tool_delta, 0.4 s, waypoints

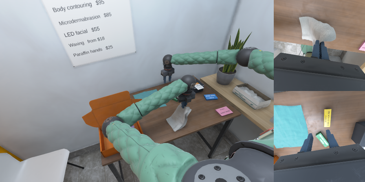R 196 715 971, 0 100 0, 91 0 41, 42. L 248 692 624, 0 100 0, 97 0 24, 3. Base. Camera 856, -7 64 77, 99 12 0

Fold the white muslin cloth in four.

R500500500 L502456457500500497497 B500500500
